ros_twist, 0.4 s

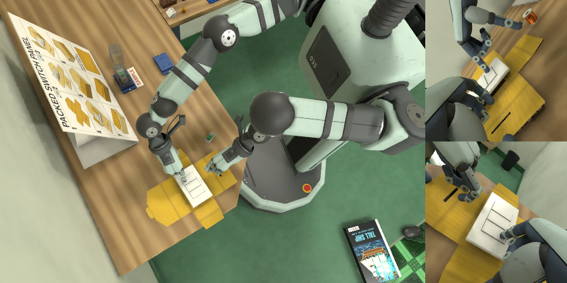R 535 52 38, -20 -15 -97, -7 99 -13, 62, tips 13 -11 103, 10 91 103, 5 37 62, -9 34 55. L 419 89 22, 14 4 -99, -96 -24 -15, 30, tips 13 -10 91, 13 -68 92, 5 -37 63, -8 -34 56. Base. Camera 568 332 947, -16 -33 -93, -95 31 5

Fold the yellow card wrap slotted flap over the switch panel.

right_twist: {linear: {x: 0.002, y: 0.002, z: -0.002}, angular: {x: 0.00, y: 0.00, z: 0.00}}
right_gripper: {position: 0.048}
right_thumb: {thumb_x: 0.000, thumb_y: 0.000, thumb_z: 0.000}
right_index: {index_x: 0.004, index_y: -0.005, index_z: 0.003}
right_middle: {middle_x: 0.000, middle_y: 0.000, middle_z: 0.000}
right_ring: {ring_x: 0.000, ring_y: 0.000, ring_z: 0.000}
left_twist: {linear: {x: 0.044, y: 0.009, z: 0.040}, angular: {x: 0.00, y: 0.00, z: 0.00}}
left_gripper: {position: 0.026}
left_thumb: {thumb_x: 0.000, thumb_y: 0.000, thumb_z: 0.000}
left_index: {index_x: 0.000, index_y: 0.000, index_z: 0.000}
left_middle: {middle_x: 0.000, middle_y: 0.000, middle_z: 0.000}
left_ring: {ring_x: 0.000, ring_y: 0.000, ring_z: 0.000}
cmd_vel: {linear: {x: 0.000, y: 0.000}, angular: {z: 0.000}}
